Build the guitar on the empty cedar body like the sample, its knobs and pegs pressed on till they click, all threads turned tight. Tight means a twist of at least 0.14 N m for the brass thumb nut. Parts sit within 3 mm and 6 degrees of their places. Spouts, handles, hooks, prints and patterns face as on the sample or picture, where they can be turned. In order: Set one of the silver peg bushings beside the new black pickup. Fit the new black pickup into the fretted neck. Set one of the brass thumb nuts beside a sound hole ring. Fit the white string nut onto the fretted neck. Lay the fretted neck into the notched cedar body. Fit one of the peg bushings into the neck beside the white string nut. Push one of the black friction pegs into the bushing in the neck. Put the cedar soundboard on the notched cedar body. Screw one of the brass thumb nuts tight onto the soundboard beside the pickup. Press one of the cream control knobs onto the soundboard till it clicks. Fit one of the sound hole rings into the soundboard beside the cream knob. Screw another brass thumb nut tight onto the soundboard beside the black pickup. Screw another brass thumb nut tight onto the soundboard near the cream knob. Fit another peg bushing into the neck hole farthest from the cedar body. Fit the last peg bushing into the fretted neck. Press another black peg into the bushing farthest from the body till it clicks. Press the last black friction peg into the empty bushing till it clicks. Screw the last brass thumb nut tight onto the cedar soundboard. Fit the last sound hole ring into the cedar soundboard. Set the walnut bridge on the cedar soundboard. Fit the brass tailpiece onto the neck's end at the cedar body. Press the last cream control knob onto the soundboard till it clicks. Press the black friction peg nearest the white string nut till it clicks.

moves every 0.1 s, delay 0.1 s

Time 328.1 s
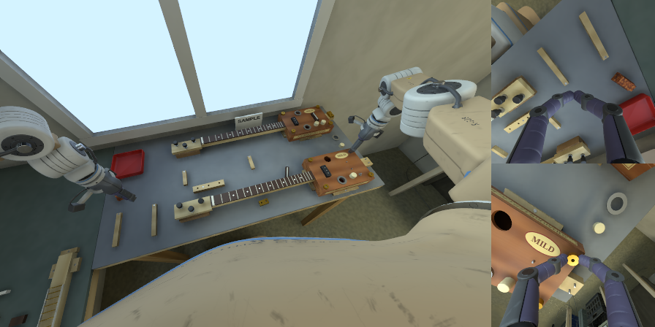C558 R617645362500600499573501569013t500485645i500514646e593556317 L402631299500600500404500529000t500508645i500495646e373534262 E486557

R499498497501502500500t500499500i500501500
R499499497501488500500t500497500i500503500
R499499497500476500500i500503500e507496497
R499498497500460499500
R499498496500447500500
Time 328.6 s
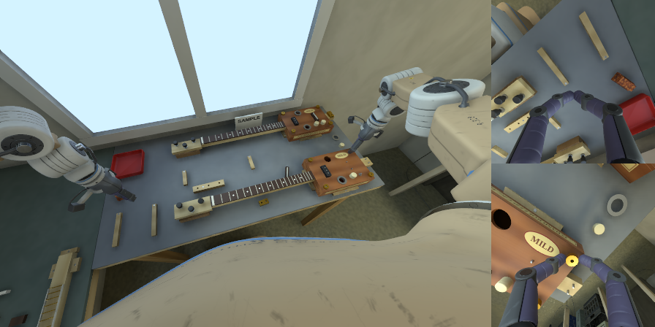C558 R617646362500600500561501580020t500481646i500517646e595555316 L402631299500600500404500529000t500508645i500495646e373534262 E486557

R499498496500443500500
R498498497500440500500i500501500
R499498497501440500500t500499500i500502500
R499498497500440501500i500502500
R499498497500439500500i500502500
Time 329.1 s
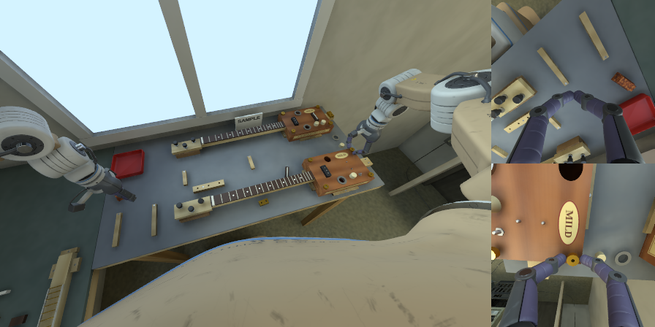C558 R618646361500600500459500591022t500481646i500519646e602550314 L402631299500600500404500529000t500508645i500495646e373534262 E486557

R498498498500441500500t500499500e496500502
R499498498500440500500e495503502
R499498498500440500500e495504502
R499498498500439500500
R500498497500441500500e497502501
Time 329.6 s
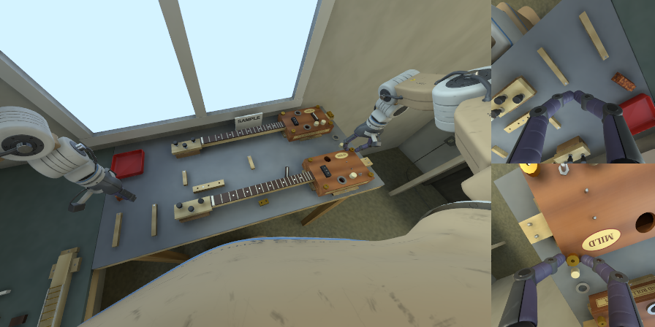C558 R617646362500600500400500505024t500479646i500520646e602549314 L402631299500600500404500529000t500508645i500495646e373534262 E486557

R499497498501440500500e498504501
R499498498500440500500
R499498498500441500500e495502502
R499498498500441500500
R499498497500441500500e497501501
